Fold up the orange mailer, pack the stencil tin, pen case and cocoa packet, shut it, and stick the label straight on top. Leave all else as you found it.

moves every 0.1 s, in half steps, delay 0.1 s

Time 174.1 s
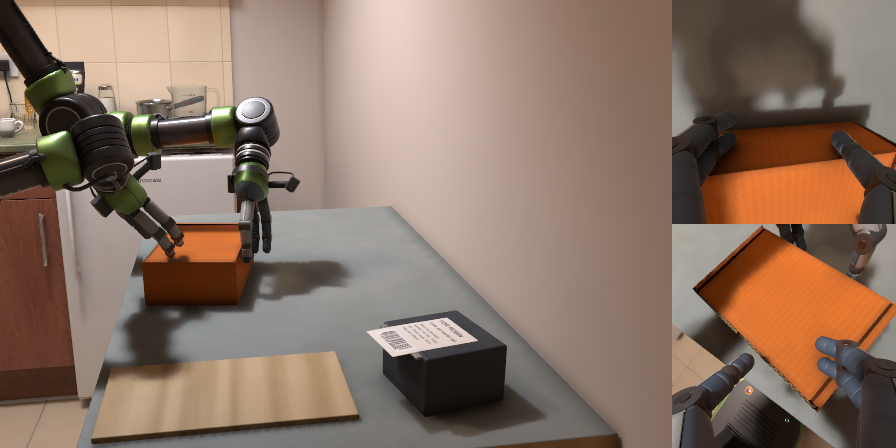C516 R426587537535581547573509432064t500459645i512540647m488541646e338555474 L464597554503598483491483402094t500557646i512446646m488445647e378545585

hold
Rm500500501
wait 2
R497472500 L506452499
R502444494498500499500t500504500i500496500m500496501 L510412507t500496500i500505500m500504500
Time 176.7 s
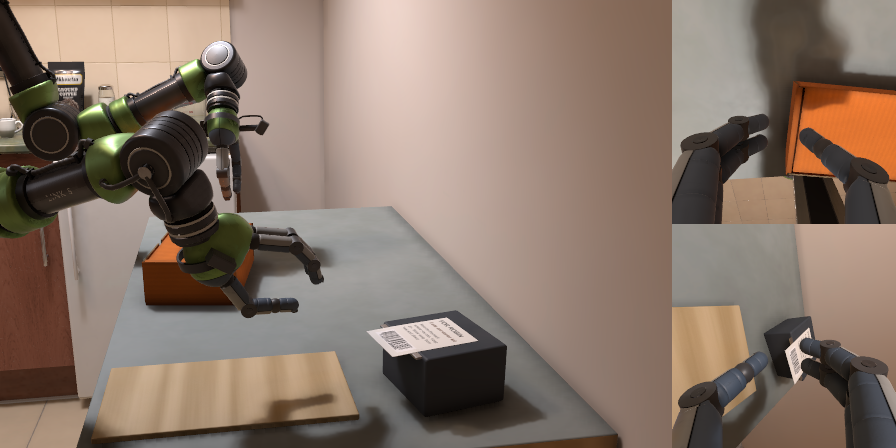C516 R493580453579551533552415509031t500475646i512524646m488524647e379551468 L449577585504600501500501400030t500524645i512477646m488477647e366550591

R558516424483490480500
R531508458
hold
hold
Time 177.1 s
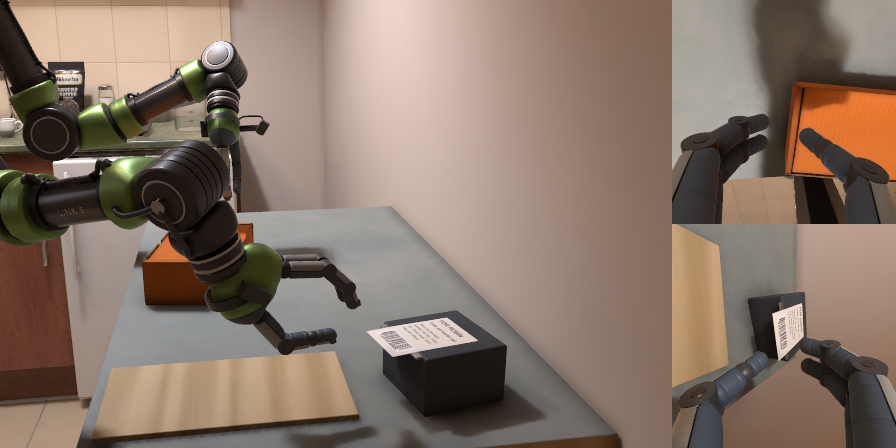C516 R501582443582547533544412517031t500475646i512524646m488524647e384549464 L449577585504600501500501400030t500524645i512477646m488477647e366550591

hold
hold
hold
R508512506501500498500t500503500i500497500m500497500
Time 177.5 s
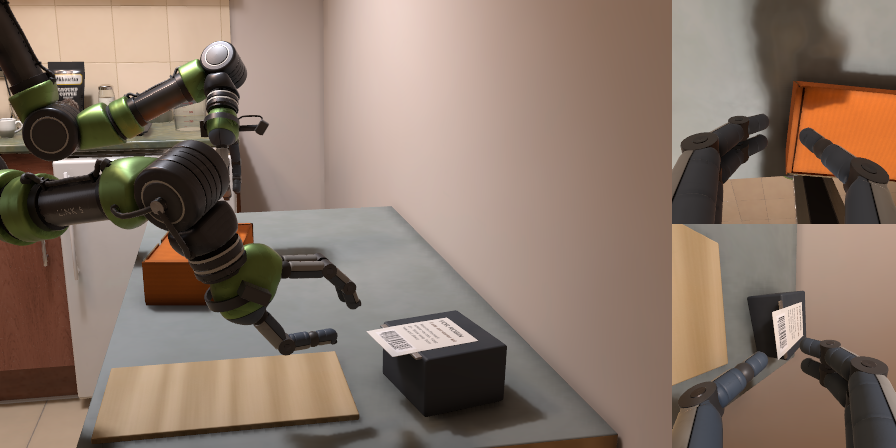C516 R501582443582547532544412517031t500475646i512524646m488524647e384549464 L449577585504600501500501400030t500524645i512477646m488477647e366550591

R519528509501500496500t500504499i500498500m500496499
R526538512502500494500t500502500i500497500m500497500
R531542512502500494500t500503499m500497499
R541536515502500494500t500502500i500497500m500498500
